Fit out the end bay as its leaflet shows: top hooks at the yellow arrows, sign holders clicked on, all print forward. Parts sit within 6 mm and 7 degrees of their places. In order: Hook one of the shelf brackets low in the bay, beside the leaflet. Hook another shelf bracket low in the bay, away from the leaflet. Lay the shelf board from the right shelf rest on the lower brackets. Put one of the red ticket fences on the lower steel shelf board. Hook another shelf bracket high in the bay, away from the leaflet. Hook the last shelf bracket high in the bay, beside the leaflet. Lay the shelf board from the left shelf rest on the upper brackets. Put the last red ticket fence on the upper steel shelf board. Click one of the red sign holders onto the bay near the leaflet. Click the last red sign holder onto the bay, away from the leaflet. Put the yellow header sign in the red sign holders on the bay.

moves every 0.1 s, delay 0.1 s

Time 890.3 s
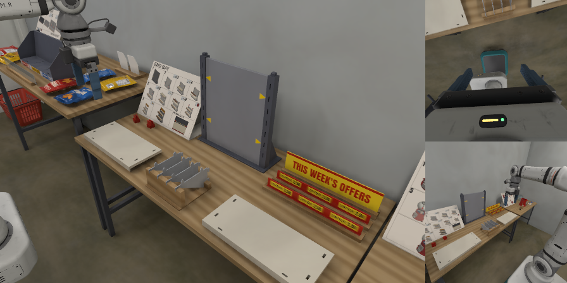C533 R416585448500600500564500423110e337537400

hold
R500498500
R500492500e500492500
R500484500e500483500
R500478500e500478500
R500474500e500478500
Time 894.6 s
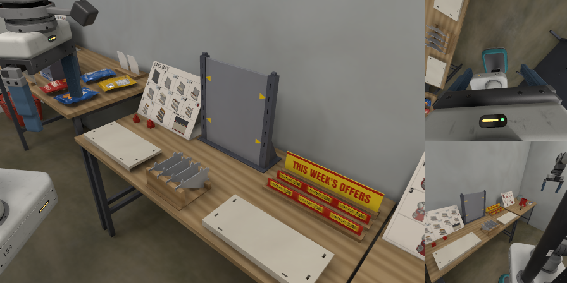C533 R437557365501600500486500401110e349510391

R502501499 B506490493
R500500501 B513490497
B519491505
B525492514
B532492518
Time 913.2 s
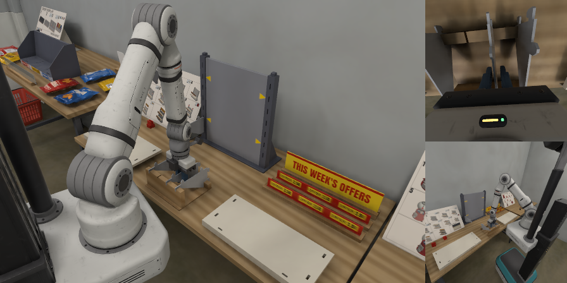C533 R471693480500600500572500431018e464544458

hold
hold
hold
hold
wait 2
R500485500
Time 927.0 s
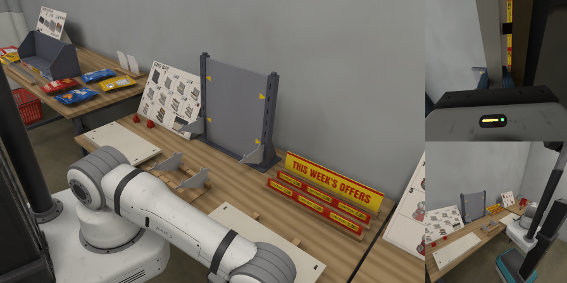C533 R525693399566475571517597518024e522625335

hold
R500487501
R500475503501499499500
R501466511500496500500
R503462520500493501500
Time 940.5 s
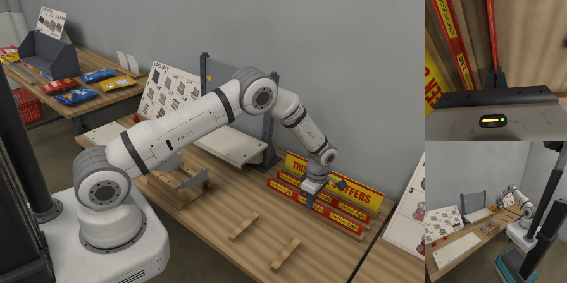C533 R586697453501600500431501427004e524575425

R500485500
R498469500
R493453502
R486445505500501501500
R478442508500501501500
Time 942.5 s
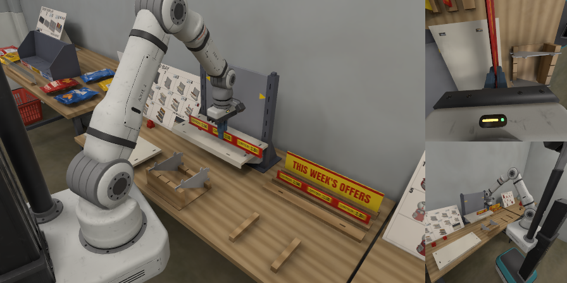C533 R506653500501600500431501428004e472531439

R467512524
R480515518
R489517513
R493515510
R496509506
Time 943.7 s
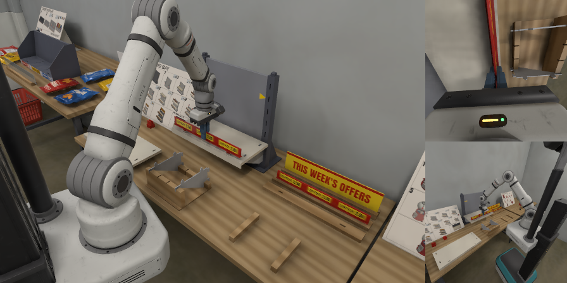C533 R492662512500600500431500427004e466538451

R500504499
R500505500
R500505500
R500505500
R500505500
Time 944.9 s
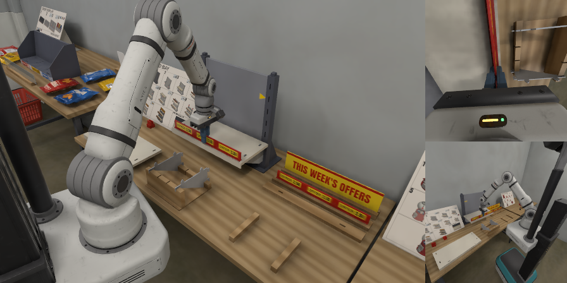C533 R492666512500600500431500427004e467540453

hold
hold
hold
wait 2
R500487500500500500512
R500474499500499500500
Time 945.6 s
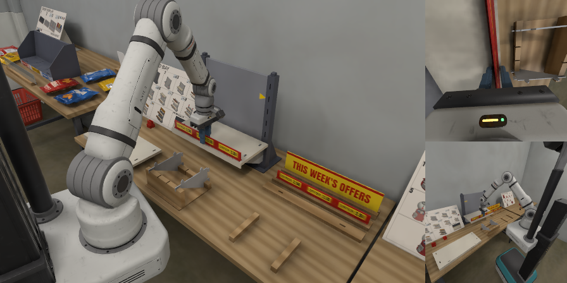C533 R492666512500600500431500427019e467540453

R499465497501496500500
R498465494501491500500
R497476489500483500500
R496490484500477499500
R495501480500474499500
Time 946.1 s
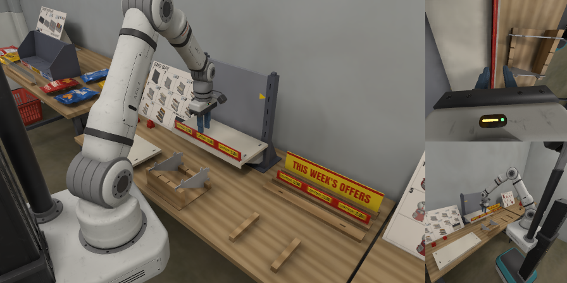C533 R491651508500600501446501416031e463531444

R494507476500472500500
R494512474499472500500
R493515473499473500500
R492516472499473500500
R493516471499472500500
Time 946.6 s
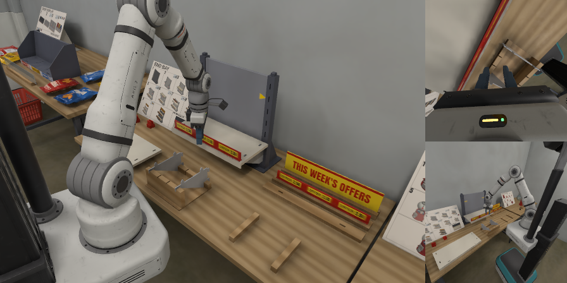C533 R488656495500600501495501400031e462528439

R493516472499472500500
R493517472499473500500
R492517471500473500500
R492518472500473500500
R492519476500474500500
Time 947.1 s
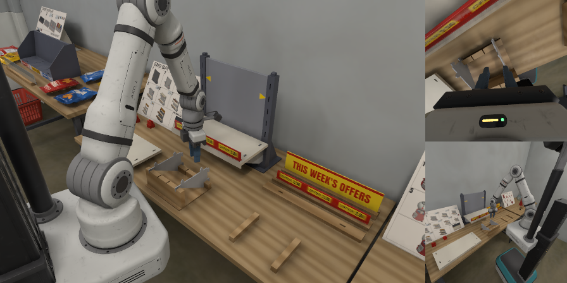C533 R484666479501600501545500411031e463527437

R493519480500476500500
R495515486500482500500
R496510490500489500500
R498506495500494500500
hold
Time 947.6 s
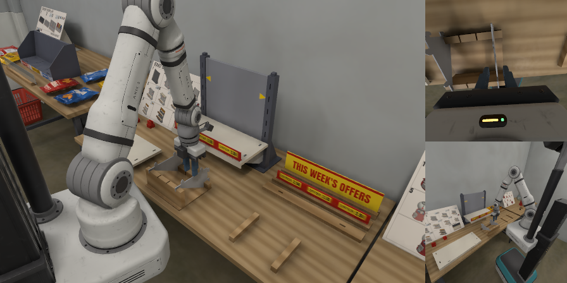C533 R481674471501600501572500431031e465529439

hold
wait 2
R500512501
R500525501499501500487
R499533500
R499533500500500500500
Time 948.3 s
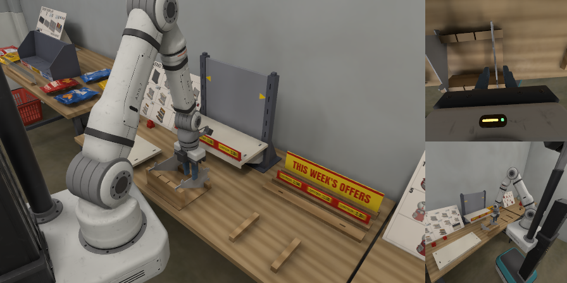C533 R481679471500600500572500431031e467533444

R500529500
R500522500
R500512500
hold
hold
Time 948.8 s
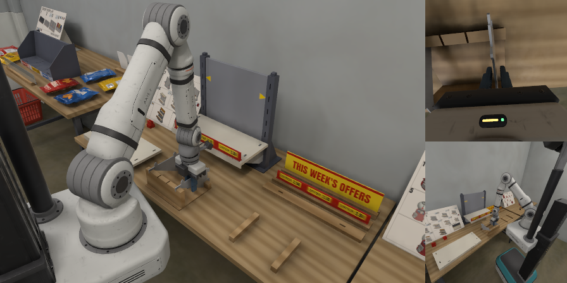C533 R481693471500600500572500431018e472543454

R500500500500500500483
hold
hold
hold
hold
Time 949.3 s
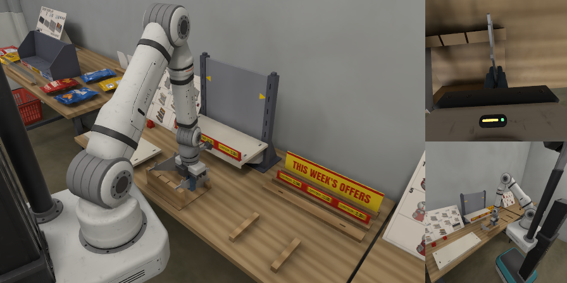C533 R481693471500600500572500431003e472543454

hold
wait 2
R500485500
R500470500
R502456499
R506447500
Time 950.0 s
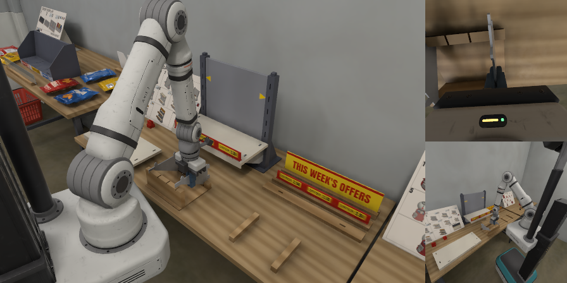C533 R481687472500600500572500431003e470538450

R513442502
R520441503
R527443507
R532447510500500500500
R538453515
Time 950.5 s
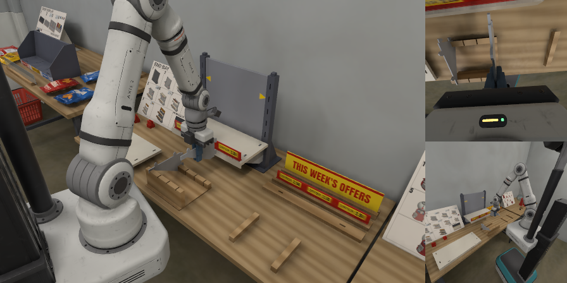C533 R489657473500600501573500431003e462521427

R543458519
R547463524
R549468526
R548475525
R545481523
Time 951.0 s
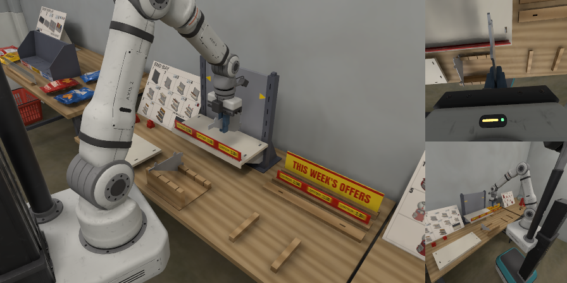C533 R512634483500600500573500431003e466521423

R536489519
R528496515
R521501512
R516503509
R509502505
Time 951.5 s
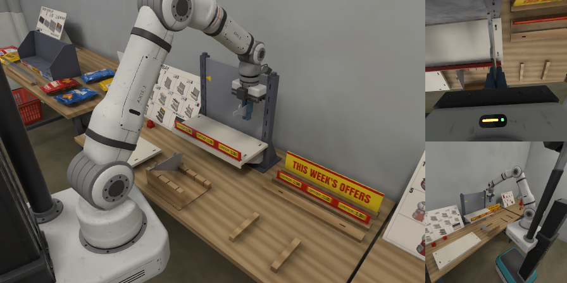C533 R531630492500600500573500431003e476528430

R503500502
R500499500
hold
hold
R501499501501500499500
R503499503503500498500
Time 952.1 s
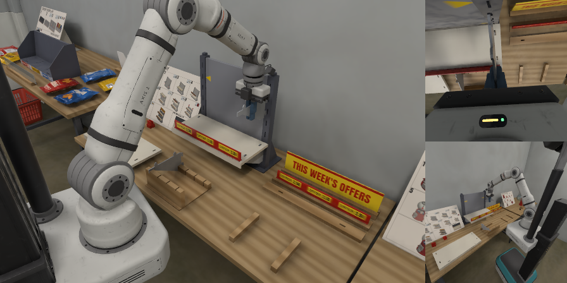C533 R533630494500600500573500431003e478530431

R504500504503500497500
R504500503502500498500
R503499503
hold
R502499500
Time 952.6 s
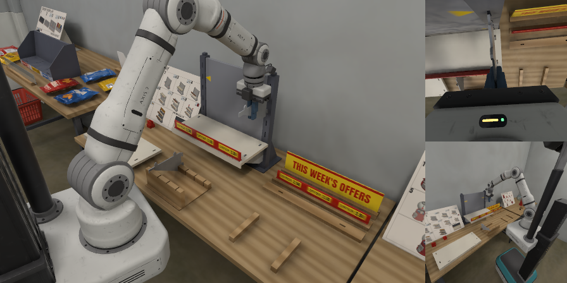C533 R535631495503600504573500431003e478530431

R502499500
R502499500
R502499499
R502499499
R502499501
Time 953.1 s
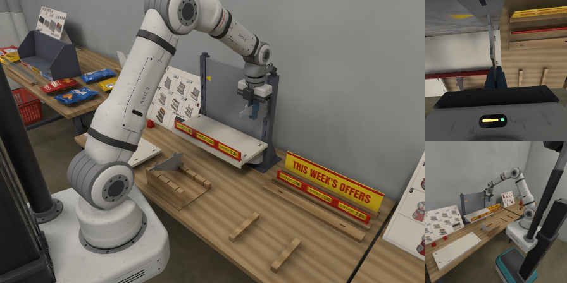C533 R536631495503600504573500432003e478530432

R502499503
R503500504
R503500503
R503499503
R503500503
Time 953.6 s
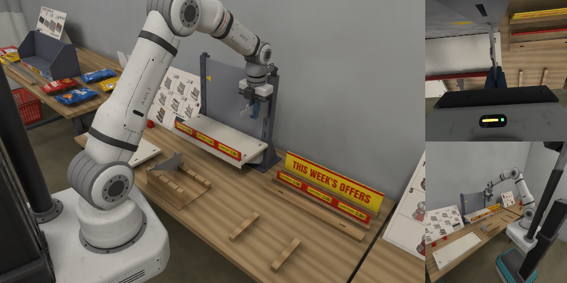C533 R537631497503600504573500432003e479531433

R503502503
R503505503
R502506502
R502506502
R502504502
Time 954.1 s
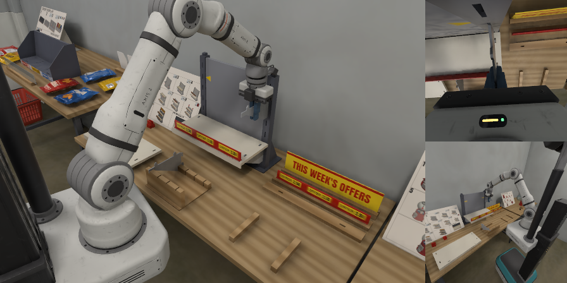C533 R537632497503600503573500431003e480532434

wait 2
R502503502
R501501501499500501500
R501499500498500502500
R500497500498500502500
R500495500
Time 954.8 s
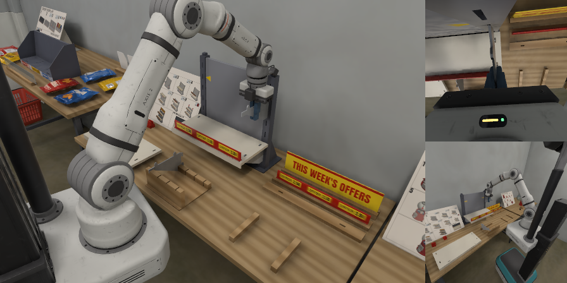C533 R537632497501600502573500432003e481533434

hold
R500499500
R500501500
R500503500
R500504500
hold
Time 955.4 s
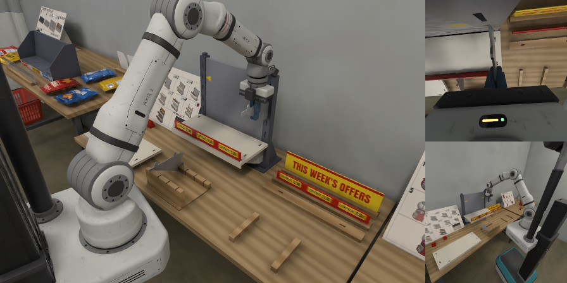C533 R537632497500600501573500432003e481533434

hold
hold
R500501500499500501515
hold
hold
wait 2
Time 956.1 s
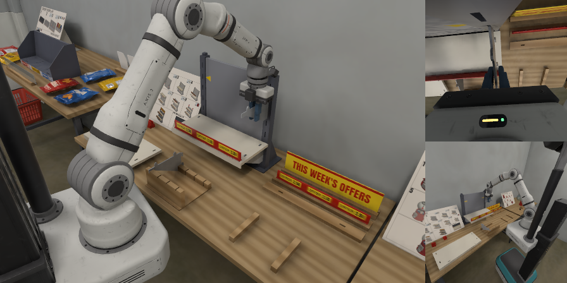C533 R537633497500600501573500432015e481533435

hold
hold
hold
R490499489500500500513
R479498477
R468495465
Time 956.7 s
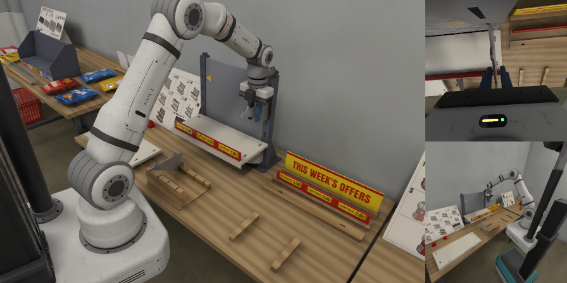C533 R536633496500600500573500432018e480532434

R461495459
R454499463500501499500
R449505473
R445516491500500500500
R445525506
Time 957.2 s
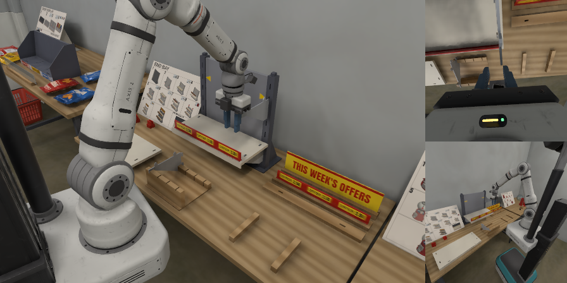C533 R513633478501600501572500431031e465519420

R445531515
R446532518
R447533519
R448534519500500501500
R448535519
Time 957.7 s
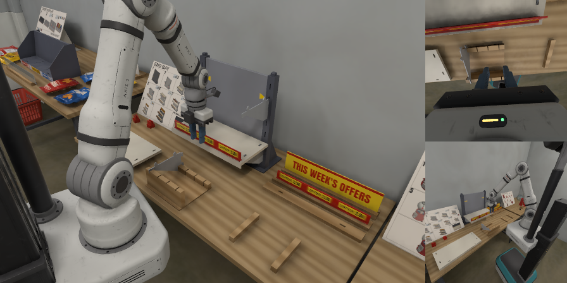C533 R484649485501600501572500431031e457521429

R448535519
R452536518
R458535516
R470529512
R481520508
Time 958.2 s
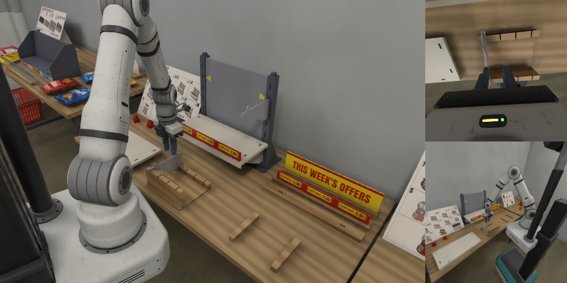C533 R458668495501600500572500431031e449530447

R491510504
R497503502500499501500
hold
R500500500
hold
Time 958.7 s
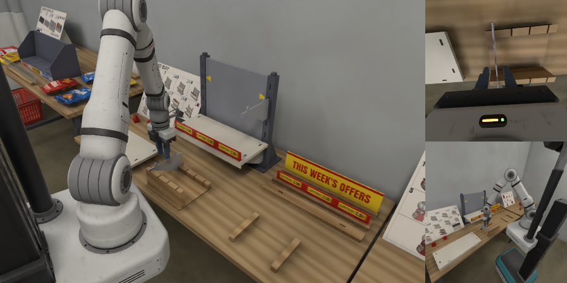C533 R453673497500600501573500432031e447534452

hold
hold
R500513500
R500526500500500500487
R500533500
R500533500
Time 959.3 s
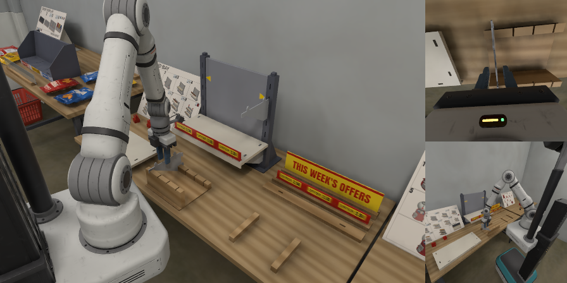C533 R453681497500600500573500432031e447537455

R500529499
R500522500
R500512500
hold
hold
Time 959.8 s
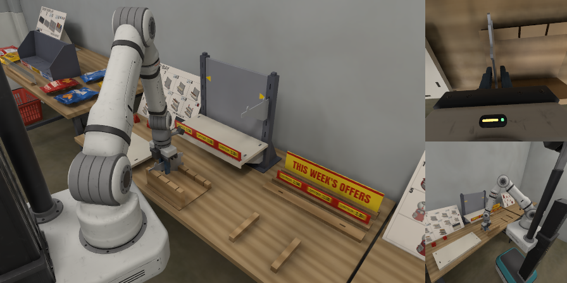C533 R453693497500600500573500432018e449547464

R500499500500500500482
hold
R500500500
hold
hold
hold
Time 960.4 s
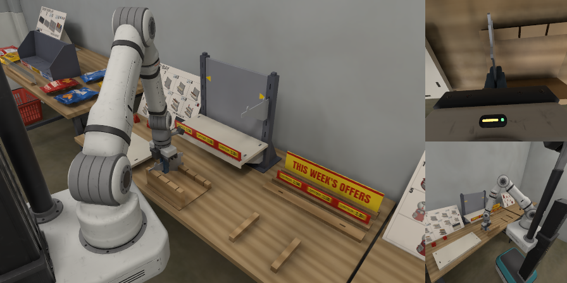C533 R453693497500600500573500432003e449547464

hold
hold
R500486500
R500471500
R500456502
R500447505
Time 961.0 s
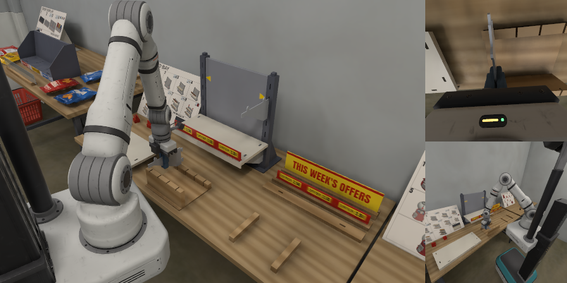C533 R453684497500600501573500432003e448542461

R500442513
R501441520
R503443528
R506446534
R511452540
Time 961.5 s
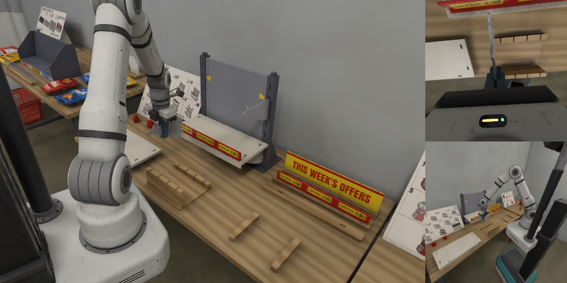C533 R454654507500600500573500432003e446528444

R515458545
R518464549
R520469551
R520475550
R520480546
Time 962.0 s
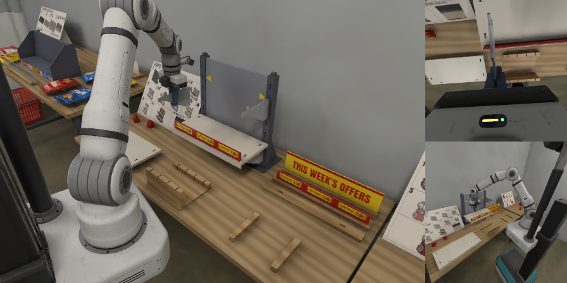C533 R463633532500600500573500432003e449532449

R516489538
R512496529
R509501522
R508503518
R504503510
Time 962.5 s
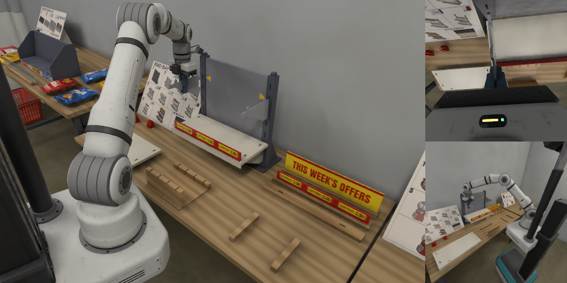C533 R471630549500600500573500432003e453544461

R501500503
hold
hold
R500500500
hold
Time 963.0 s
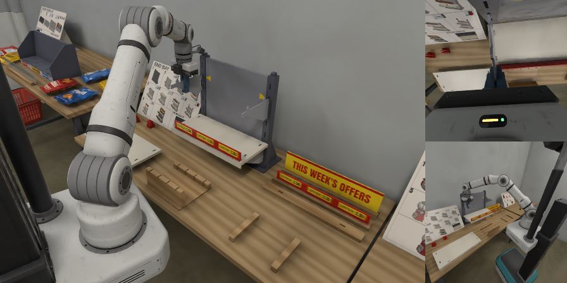C533 R471630551500600500573500432003e454546463

hold
hold
R501499501
R502499502
R503499503
R502499503
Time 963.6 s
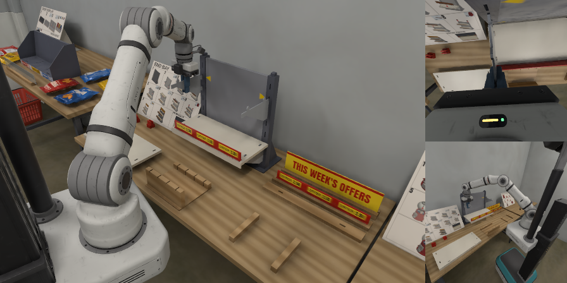C533 R472630551500600500573500432003e454547463

R501499503
R500500502
R500499502
R499499502
R499499502
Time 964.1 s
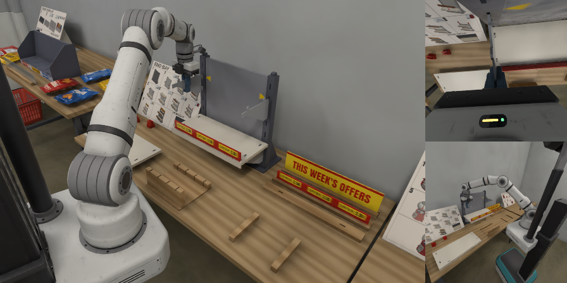C533 R473630553500600500573500432003e454548464

hold
R501499501
R503499502
R504499502
R503500502
R503499503
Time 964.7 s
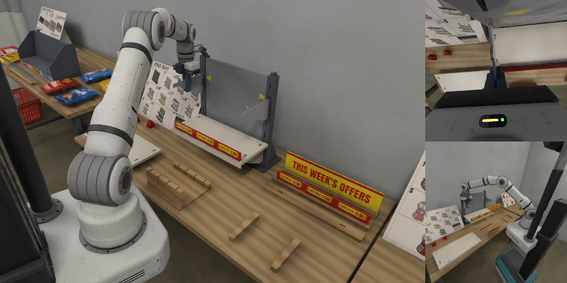C533 R473630554500600500573500432003e455549465

R503500503
R502502502
R500504500
R500504500
R500505500
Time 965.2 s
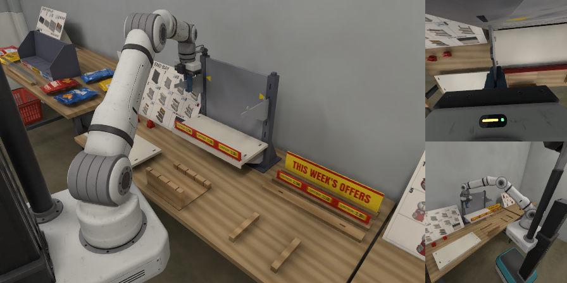C533 R474631555500600500573500432003e456551466

R500503500
hold
hold
R500501500500501500515
hold
hold
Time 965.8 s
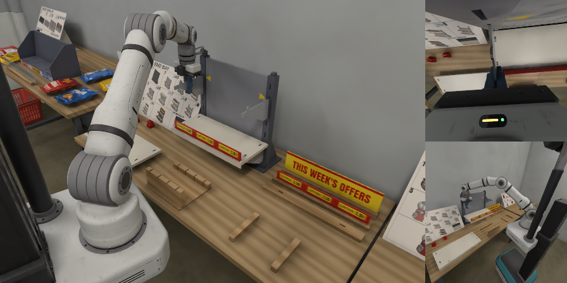C533 R474633555500600501572501431003e456551466

hold
hold
hold
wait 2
R491499490500500500513
R481498479
